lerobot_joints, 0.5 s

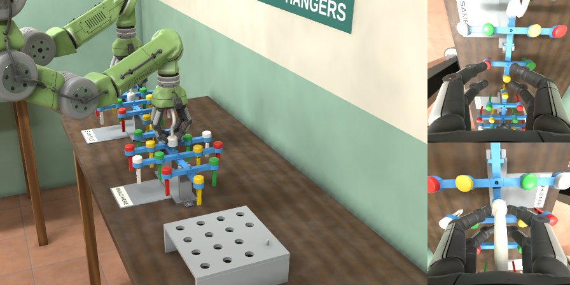R joints -26 2 46 59 129 136 -26, 491 2 971, 0 0 -100, -100 -1 0, 22, tips 19 -18 146, 18 20 146, -18 6 142, -18 -6 142. L joints 17 -20 75 58 120 148 -77, 461 314 1034, 0 0 -100, 100 1 0, 40, tips 18 28 147, 18 -28 147, -18 -28 147, -18 28 147. Torso joints 840. Base. Camera 76 -1335 1584, 34 84 -41, 93 -38 0
{"right_j1.pos": -25.9, "right_j2.pos": 1.8, "right_j3.pos": 45.6, "right_j4.pos": 59.2, "right_j5.pos": 128.9, "right_j6.pos": 136.0, "right_j7.pos": -25.7, "right_grip.pos": 17, "right_thumb_x.pos": 18.7, "right_thumb_y.pos": -18.1, "right_thumb_z.pos": 146.0, "right_index_x.pos": 18.4, "right_index_y.pos": 19.9, "right_index_z.pos": 146.3, "right_middle_x.pos": -18.4, "right_middle_y.pos": 5.8, "right_middle_z.pos": 141.7, "right_ring_x.pos": -18.4, "right_ring_y.pos": -5.9, "right_ring_z.pos": 141.7, "left_j1.pos": 17.0, "left_j2.pos": -20.2, "left_j3.pos": 75.0, "left_j4.pos": 58.2, "left_j5.pos": 119.8, "left_j6.pos": 148.2, "left_j7.pos": -77.0, "left_grip.pos": 31, "left_thumb_x.pos": 18.4, "left_thumb_y.pos": 27.8, "left_thumb_z.pos": 146.7, "left_index_x.pos": 18.4, "left_index_y.pos": -27.8, "left_index_z.pos": 146.9, "left_middle_x.pos": -18.4, "left_middle_y.pos": -27.8, "left_middle_z.pos": 146.8, "left_ring_x.pos": -18.4, "left_ring_y.pos": 27.9, "left_ring_z.pos": 146.8, "t1.pos": 839.7, "forward.pos": 0.0, "left.pos": 0.0, "turn_left.pos": 0.0}

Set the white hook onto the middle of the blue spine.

{"right_j1.pos": -25.6, "right_j2.pos": 2.6, "right_j3.pos": 44.4, "right_j4.pos": 59.0, "right_j5.pos": 129.8, "right_j6.pos": 134.8, "right_j7.pos": -25.2, "right_grip.pos": 6, "right_thumb_x.pos": 18.7, "right_thumb_y.pos": -2.3, "right_thumb_z.pos": 139.6, "right_index_x.pos": 18.4, "right_index_y.pos": -2.7, "right_index_z.pos": 137.6, "right_middle_x.pos": -18.4, "right_middle_y.pos": -2.1, "right_middle_z.pos": 138.1, "right_ring_x.pos": -18.4, "right_ring_y.pos": 2.0, "right_ring_z.pos": 138.1, "left_j1.pos": 17.0, "left_j2.pos": -20.2, "left_j3.pos": 75.0, "left_j4.pos": 58.3, "left_j5.pos": 119.8, "left_j6.pos": 148.2, "left_j7.pos": -77.0, "left_grip.pos": 31, "left_thumb_x.pos": 18.4, "left_thumb_y.pos": 27.5, "left_thumb_z.pos": 146.7, "left_index_x.pos": 18.4, "left_index_y.pos": -27.9, "left_index_z.pos": 146.9, "left_middle_x.pos": -18.4, "left_middle_y.pos": -27.9, "left_middle_z.pos": 146.7, "left_ring_x.pos": -18.4, "left_ring_y.pos": 27.5, "left_ring_z.pos": 146.8, "t1.pos": 839.7, "forward.pos": -0.1, "left.pos": 0.0, "turn_left.pos": 0.0}
